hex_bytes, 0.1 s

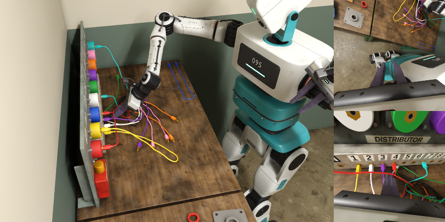R -236 898 1007, -66 75 1, 1 0 100, 0. L 421 614 742, -23 91 34, -48 -41 78, 28. Base. Camera 953, 0 65 76, 100 0 0

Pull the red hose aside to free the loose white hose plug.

8038038067F97FF809E5F800800800800800800C68800800800
